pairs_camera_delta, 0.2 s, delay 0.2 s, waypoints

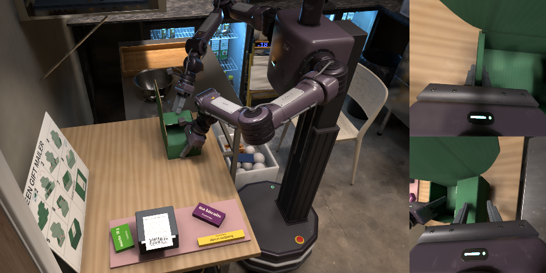R -123 -116 1464, -35 93 11, -38 -25 89, 42. L -89 67 1351, -51 73 46, -24 -64 73, 9. Base. Camera 955, 3 -76 -65

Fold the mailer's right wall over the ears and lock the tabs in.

R: position x=-7 y=+28 z=+1 rotation rx=+10.3 ry=+1.3 rz=+5.3 grip=-1 | L: position x=+0 y=+7 z=+9 rotation rx=-0.4 ry=-0.4 rz=+0.8 grip=-2 | base forward=+0 left=+0 turn_left=+0.0
